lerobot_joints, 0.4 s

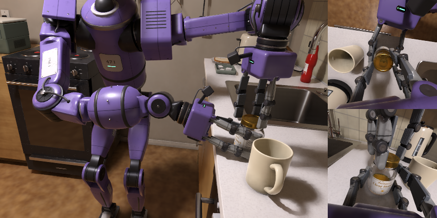R joints 92 3 -63 81 -141 24 16, 459 498 46, 12 97 -23, 99 -12 0, 67. L joints -26 102 64 98 -78 95 -56, 462 503 113, 0 0 -100, -94 -35 0, 52. Torso joints 372. Camera 1029 332 366, -90 -10 -42, -13 99 5
{"right_j1.pos": 91.9, "right_j2.pos": 3.2, "right_j3.pos": -63.5, "right_j4.pos": 81.3, "right_j5.pos": -141.3, "right_j6.pos": 24.1, "right_j7.pos": 16.1, "right_grip.pos": 53, "left_j1.pos": -26.0, "left_j2.pos": 101.5, "left_j3.pos": 63.9, "left_j4.pos": 98.0, "left_j5.pos": -77.7, "left_j6.pos": 94.9, "left_j7.pos": -56.3, "left_grip.pos": 41, "t1.pos": 372.3}

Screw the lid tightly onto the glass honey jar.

{"right_j1.pos": 92.1, "right_j2.pos": 3.3, "right_j3.pos": -63.6, "right_j4.pos": 81.2, "right_j5.pos": -140.8, "right_j6.pos": 23.9, "right_j7.pos": 16.1, "right_grip.pos": 43, "left_j1.pos": -23.0, "left_j2.pos": 101.2, "left_j3.pos": 60.9, "left_j4.pos": 98.5, "left_j5.pos": -77.9, "left_j6.pos": 94.8, "left_j7.pos": -98.9, "left_grip.pos": 33, "t1.pos": 372.2}
